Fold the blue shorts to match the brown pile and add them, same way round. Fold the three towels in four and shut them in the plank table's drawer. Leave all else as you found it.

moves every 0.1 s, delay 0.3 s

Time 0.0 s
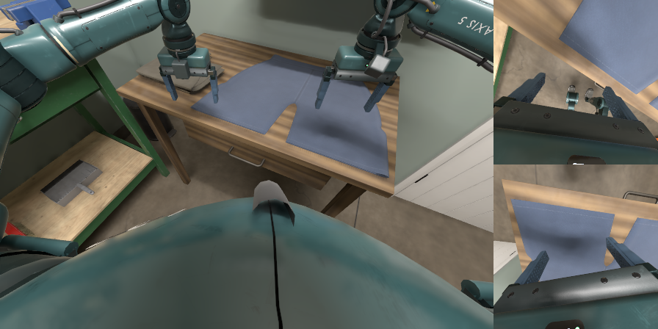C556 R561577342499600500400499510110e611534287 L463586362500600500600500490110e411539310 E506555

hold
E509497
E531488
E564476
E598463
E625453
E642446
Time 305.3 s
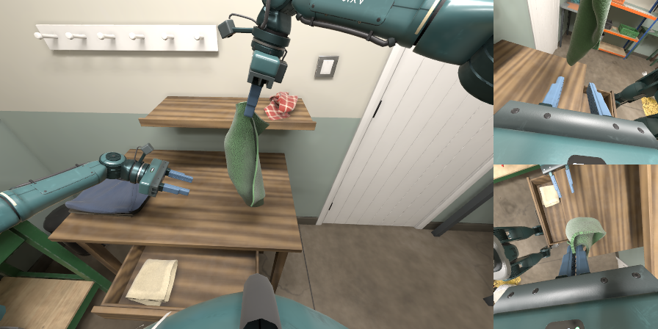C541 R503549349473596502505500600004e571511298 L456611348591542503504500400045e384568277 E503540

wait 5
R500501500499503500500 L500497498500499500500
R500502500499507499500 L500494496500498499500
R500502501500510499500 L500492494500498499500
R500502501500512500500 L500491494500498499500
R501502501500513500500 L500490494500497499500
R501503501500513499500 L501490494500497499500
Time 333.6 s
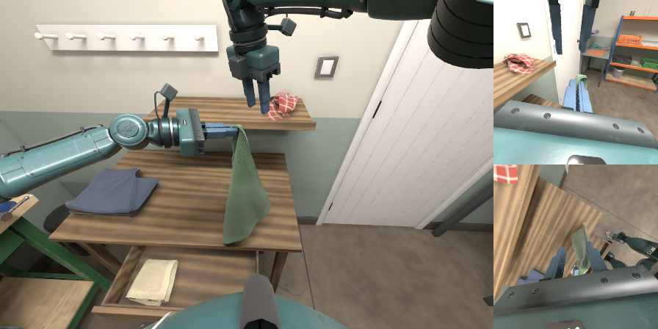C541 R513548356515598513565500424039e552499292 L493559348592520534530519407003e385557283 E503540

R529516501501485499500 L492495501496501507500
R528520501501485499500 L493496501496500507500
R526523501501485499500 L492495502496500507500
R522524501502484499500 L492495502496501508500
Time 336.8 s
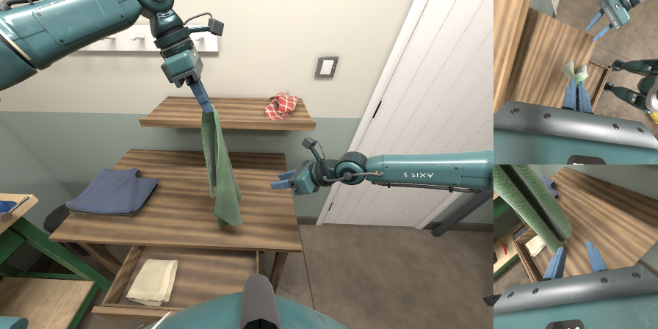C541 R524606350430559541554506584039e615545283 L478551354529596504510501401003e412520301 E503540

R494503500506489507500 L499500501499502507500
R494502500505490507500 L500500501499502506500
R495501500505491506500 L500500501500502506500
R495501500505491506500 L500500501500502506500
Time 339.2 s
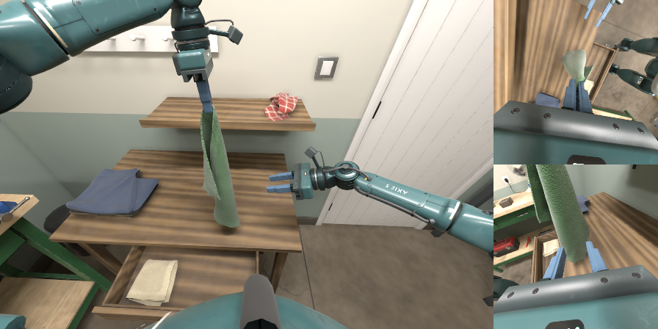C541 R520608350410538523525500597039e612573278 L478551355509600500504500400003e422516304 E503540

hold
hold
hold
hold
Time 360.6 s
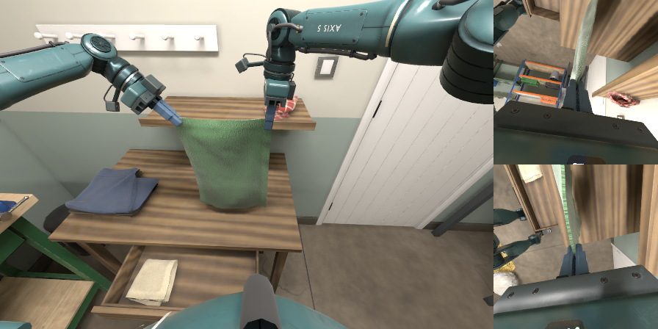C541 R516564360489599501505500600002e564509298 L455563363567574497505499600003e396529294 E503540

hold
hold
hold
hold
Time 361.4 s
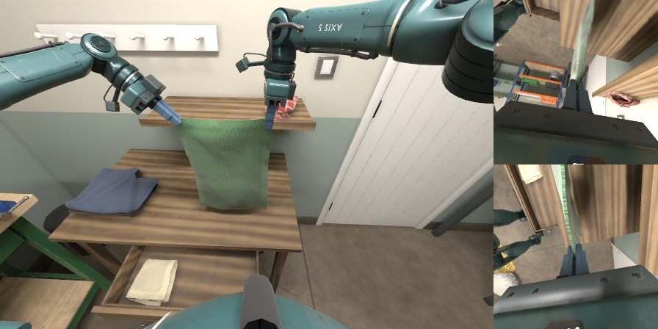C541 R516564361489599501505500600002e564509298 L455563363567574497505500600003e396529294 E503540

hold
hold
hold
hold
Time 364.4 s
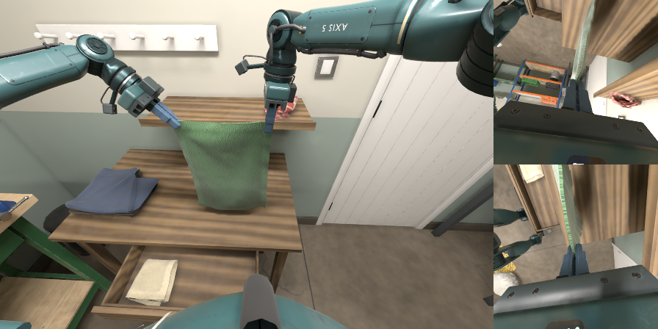C541 R516565356489599501505500600002e568506296 L455564359567574497505499600003e392530290 E503540

R499503485 L499503485
R499504485501500500500 L499504485500500499500
R500504485 L499504485
R500504485 L499504486
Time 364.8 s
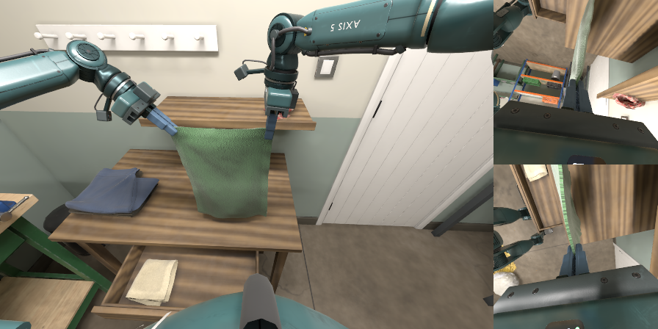C541 R515566350489599501505500600002e571503294 L454565352567574497505499600003e387531285 E503540

R500504486500499499500 L499504486501500500500
R499505486 L499505486
R499505485 L499505486e491500487
R500505485501500500500 L499506485
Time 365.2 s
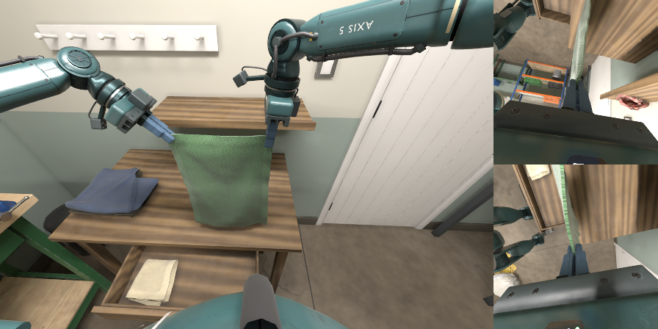C541 R515568343489599502505499600002e574500292 L454567346568573497505499600003e383532281 E503540

R500505486 L500505486
R500506488 L499506488501499500500
R499506490 L499506490
R499506494501499500500 L499506494
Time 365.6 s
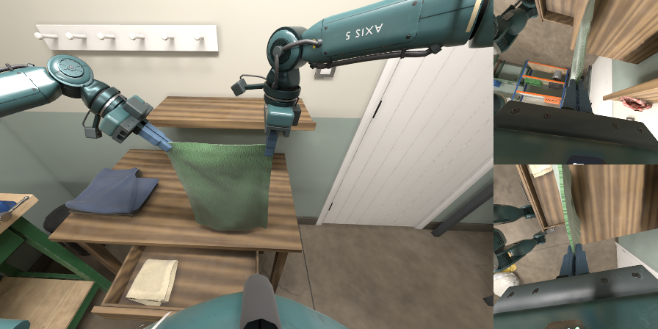C541 R515571337490599503505498600002e577499290 L454569340568573498505498600003e379533276 E503540

R500506497 L500506497501500500500
R501506501501500500500 L500507501
R500507504502500500500 L500507503502500499500
R500507505 L500507506502500499500
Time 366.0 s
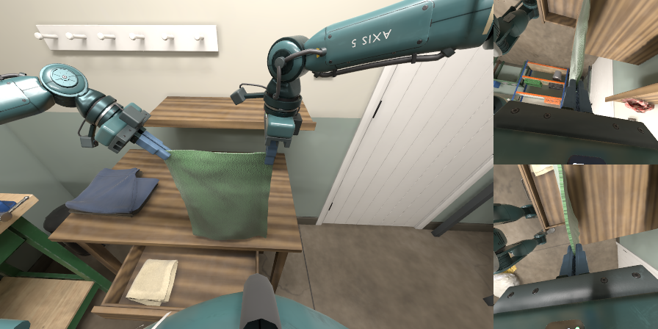C541 R515573334490599504504497600002e578498289 L453572337568573499505497600003e378535273 E503540

R500507506502499500500 L500507507502500500500
R500507508503499500500 L501507508502499500500
R500508509503500500500e496501501 L501507509503499500500
R501508510503500500500e495501502 L500508510503500500500
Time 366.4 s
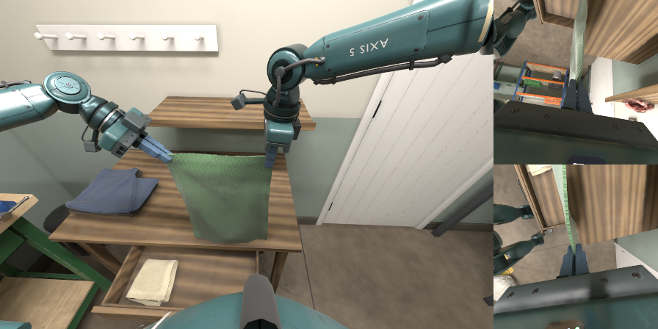C541 R515576335490599506505495600002e577499290 L453575338569573501505494600003e378536274 E503540

R500507511504500500500 L500508511504500500500
R501509513505500500500 L501508513505499500500
R501510515505500500500 L501509515505499500500
R501509517505499500500 L501510518505500500500
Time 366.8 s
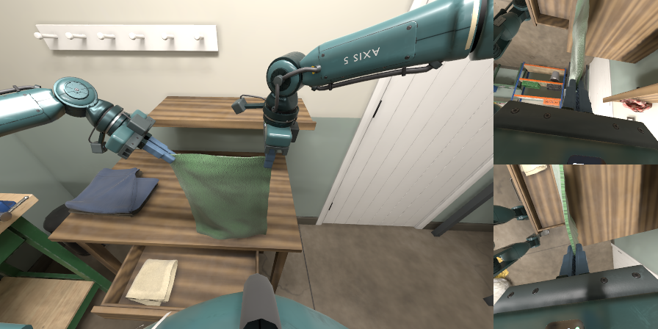C541 R515579339490599510504491599002e576500291 L454578342568573503505491599003e379536276 E503540

R500510519505499500500 L501510519505500499500
R501511519505500500500e497511508 L501511519505500499500
R501511519506500500500e500513508 L501512518506500500500
R501513518506500500500e499513508 L501513518506499500500e506502509
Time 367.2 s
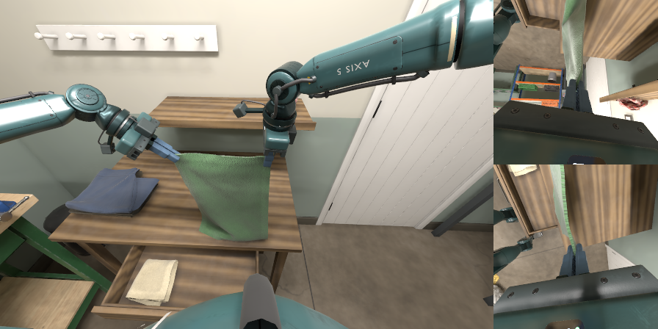C541 R515583346490598516504484599002e574503293 L454582349569572508505484599003e381538279 E503540

R501514518506500500500e497511507 L501514519506499500500
R500515519507500500500e497513508 L501515519507500500500
R500516519507500500500e499517509 L501516519507500499500
R500516519507500500500e498516508 L501516519506500499500
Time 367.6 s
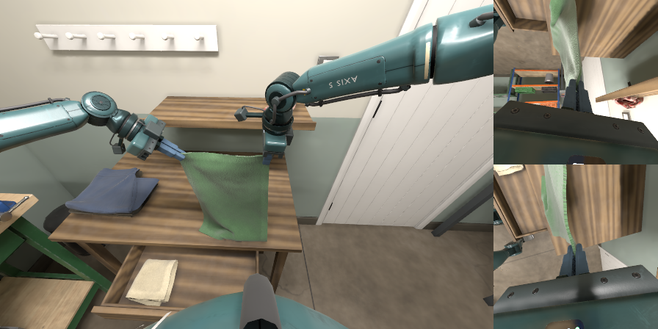C541 R516588354490597524504477597002e573508296 L454587356569571514504476597003e384540283 E503540

R501517519506500500500e498517508 L501517519506500500500
R501517519506499500500e499519508 L501517519506499500500
R501517518505499500500e497519508 L501518518505499500500
R500517518505500500500e494516507 L501518518505500500500
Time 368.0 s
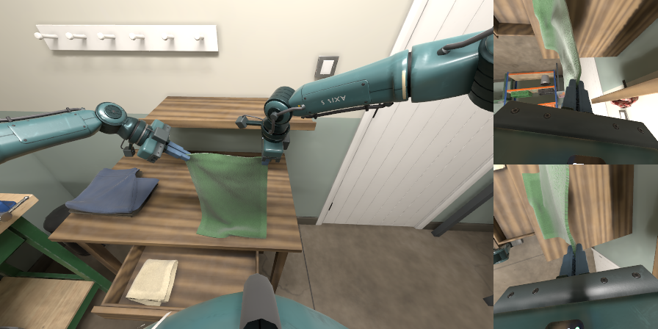C541 R516595362491594533504468595002e573515300 L455594364569569520505468595003e387544287 E503540

R500517518504500500500e492516507 L501517519504500500500
R501518518504500500500e495519506 L501518518504500499500
R501518518504500500500e497523506 L501518518504500500500
R500517517504500500500e496521505 L501517517504499500500
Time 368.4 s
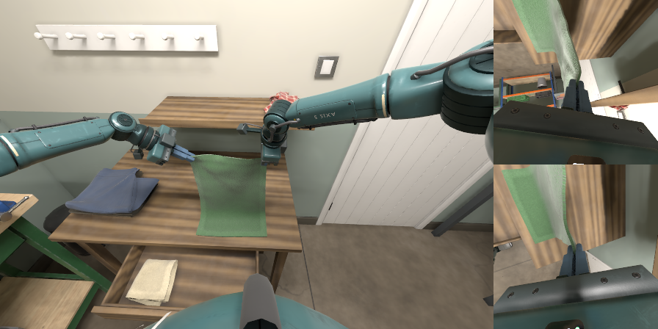C541 R516603369491592538504462592002e571523303 L455602372569568525505461592003e391549291 E503540

R500516516504500500500e494517504 L501516516504499500500
R500514515504500500500 L501516514504500500500
R501514513504500499500 L501514514503500500500
R501513512 L501513513502500500500
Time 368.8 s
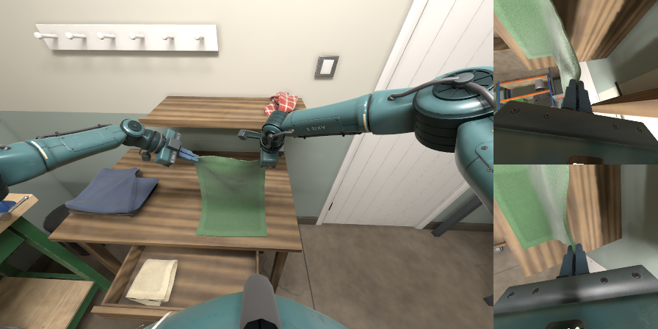C541 R517610377491590543504457590002e569531305 L456609380569566528504457590003e397554295 E503540

R501512512502500500500 L500512512502500500500
R500512511 L500511511502500500500
R500511510502500500500 L501511511502500500500
R500510510 L501510510502500500500
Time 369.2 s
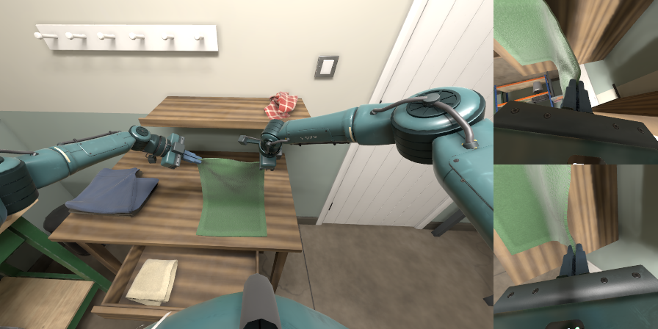C541 R517616382492588546504454589002e566537306 L456615385570565530504454589003e403559299 E503540

R501510509502500500500 L500510509
R500509508502500500500 L500509509502500500500
R500508508502500500500 L501509508
R500507507 L501507507
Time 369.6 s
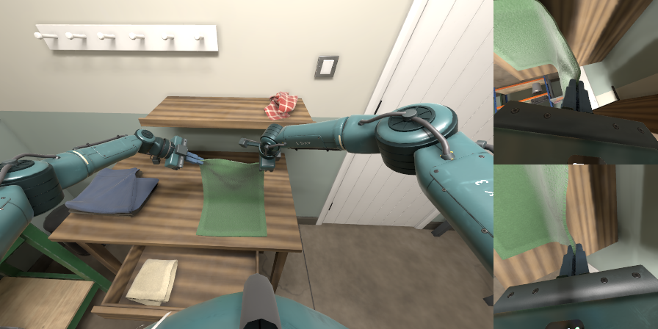C541 R517621387492588548504452588002e563543307 L456620390570564532504452587003e409563302 E503540

R500507506501500500500 L500506506501499500500
L500504504
R500501502501500500500 L500502501501500500500
hold
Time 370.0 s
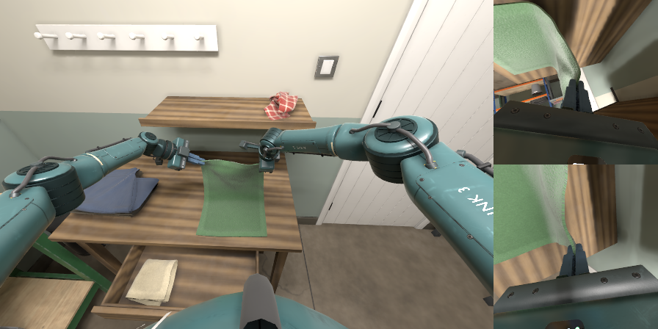C541 R517624390492587549504451587002e561547307 L456623393570564533505451587003e415566304 E503540

R500500500
hold
hold
hold
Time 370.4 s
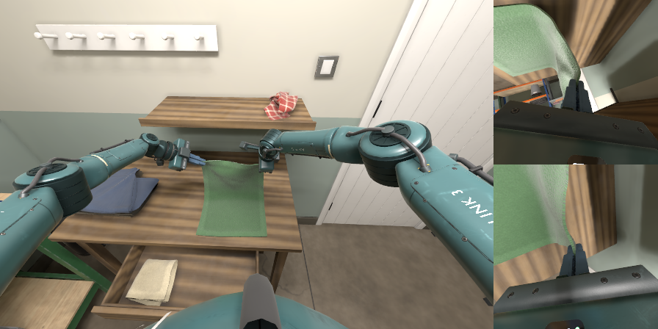C541 R517625391492586550504450587002e560547307 L456624393570564533504450587003e416566304 E503540

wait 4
R500501499 L500501499
R500503497 L500503497
R500504495 L500505495
R500505495 L500505494
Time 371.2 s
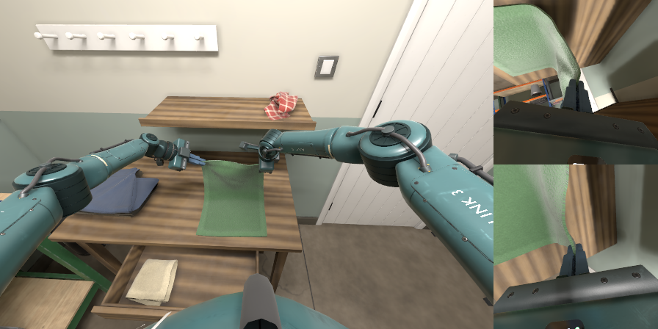C541 R517625391492586550504450587002e560547307 L456624393570564533504450587003e415566304 E503540

R500506494e506503500 L500505494e493507494
R500507493e508505499 L500506493e492508494
R500508491 L500508491500500499500e491505494
R500508491 L499509490
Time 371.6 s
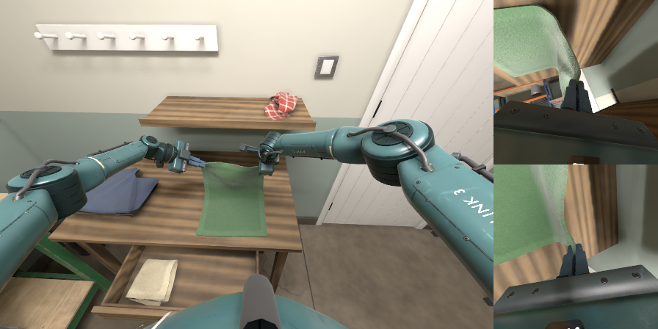C541 R517627389492586550504450587002e562547307 L456626391570564533504450587003e412567302 E503540

R500509490e506501499 L499510489
R500510489501500500500e509506499 L500510489
R500511488e508505499 L500511488501500500500
R500512486502501500500e507503499 L500513486
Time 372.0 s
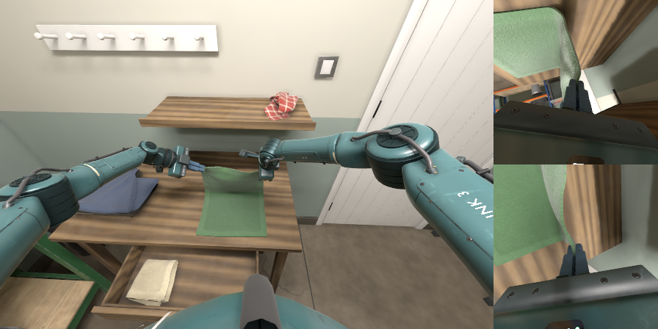C541 R517630385492586550504450587002e564549307 L456630387570563533504450587003e408570299 E503540

R499514484502500500500e509505498 L499514484502500500500
R499516482502500500500e510511498 L499515482502500500500
R500516482502500500500e509511498 L499516480502500500500
R500517481502500500500 L499518479502500500500
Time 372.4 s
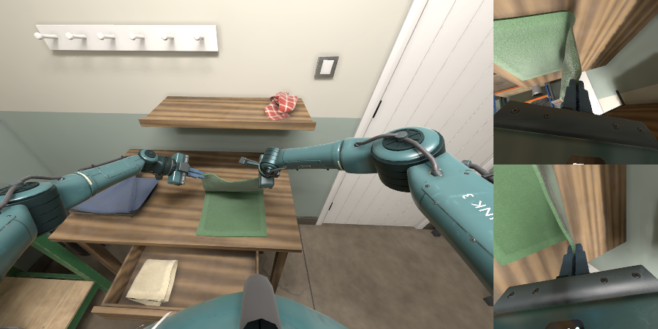C541 R517635379492585551504449586002e568551306 L456634382570563534504449586003e403572295 E503540

R500517481502500500500 L499518480502500499500
R499517481502500500500 L500517480502500499500
R499516482503500500500 L500516481503500500500
R500516482503500500500 L500516481503500500500
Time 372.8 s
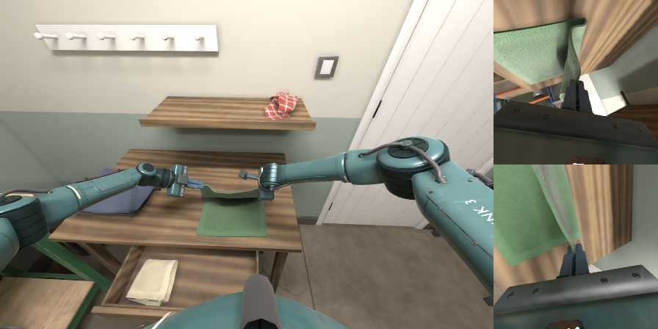C541 R517642371492584553504447585002e571555305 L456642373570562536504447585003e398575289 E503540

R500516482503500500500 L499515482503500500500
R500515483503500500500 L499515482503500500500
R499514483503500500500 L499515483503500500500
R499513484503500500500 L500514483
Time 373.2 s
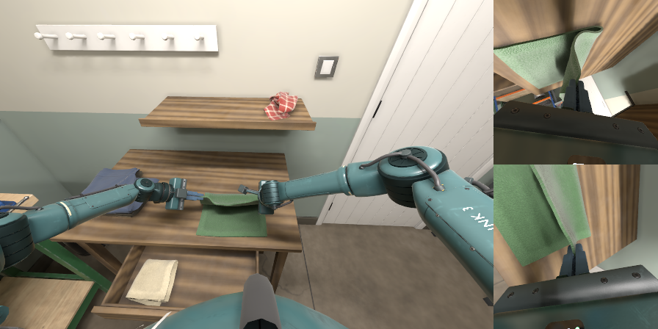C541 R517649364492582556504444583002e573560304 L456649365570560538504444583003e394579283 E503540

R499513485 L500513484502500500500
R500512487502500500500 L499512486503500499500
R500511488503500500500 L499512487503500499500
R500511488e499508498 L500511488502500500500
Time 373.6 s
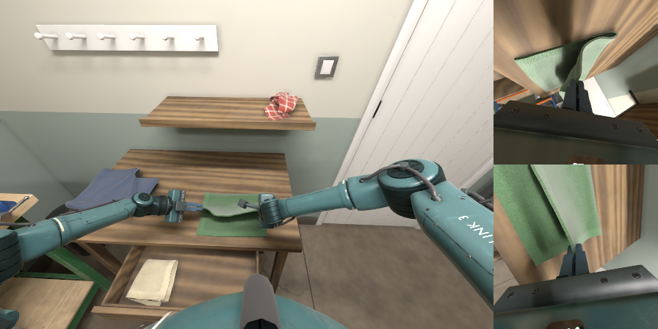C541 R517655356493580559504441580002e574565302 L455655358570559540504441581003e392582278 E503540

R500510489502500500500 L500510489502500500500
R499509490 L500509490502500500500
R499509491502500500500 L500508490
R500507493 L500508491502500500500
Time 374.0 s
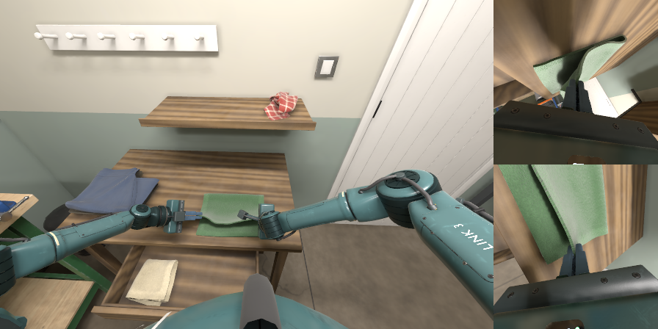C541 R517661351493578562504438579002e574569301 L455660352570557542504439579003e391586273 E503540

R500507492502500500500 L500508492
R500507493 L500507493
R500506495 L500505494501500500500
R500505496501500500500 L500504495e502507492
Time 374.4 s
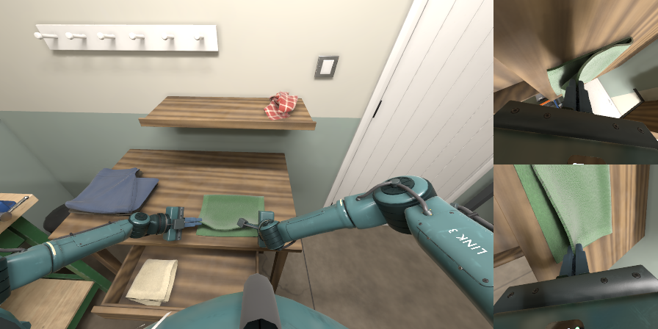C541 R516664347493577563504437577002e575572300 L455663348570557543504437577003e391589270 E503540

L500503497501500500500e502506494
hold
R500500500
hold
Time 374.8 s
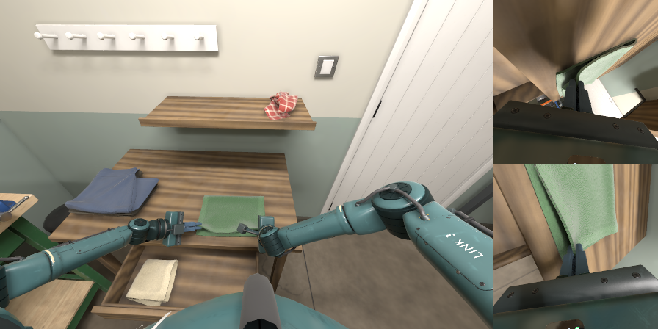C541 R516666345493576564504436577002e574574299 L455665346570556543504436577003e392591267 E503540

hold
R501500497e497495503 L500500498
R501500494e494491505 L500500496
R501500493e494491505 L500500494
R502501493e494492504 L500500495
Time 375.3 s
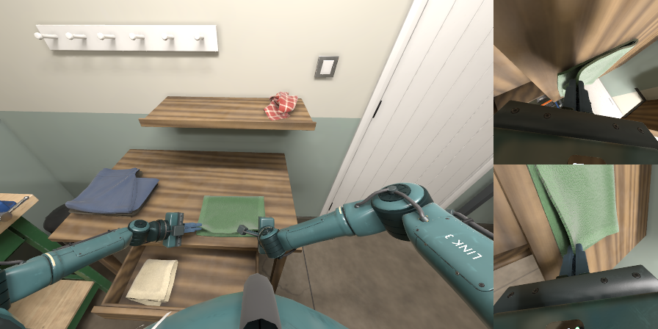C541 R517666345493576564504436577002e574574300 L455665346570556544504436577003e391591267 E503540

R502500496 L500500497
hold
hold
R500500500
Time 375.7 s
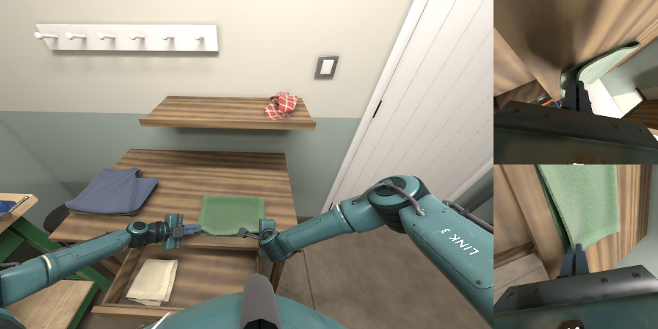C541 R517666342493576564504436577002e572570301 L455666344570556544504436577003e390591266 E503540

R500500500500500500510 L500500500500500500510
R500500500500500500505 L500499500500500500506
R500499500501500500506 L500499500501500500510
R500498500 L500498500
R499498500500500500504 L500498499500500500510
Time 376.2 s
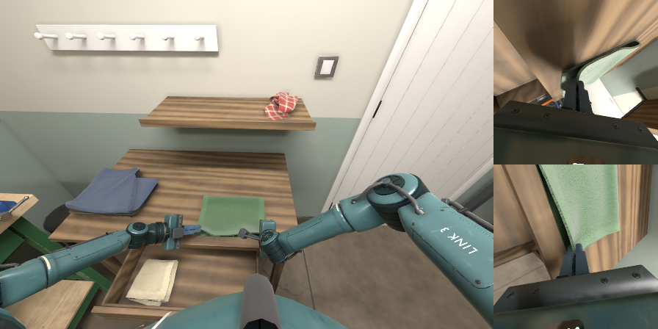C541 R517667342493576564504436577010e572570301 L455665344570556543504436577008e390591266 E503540

hold
R500499500
hold
R500499500500500500505 L500499500500500500505
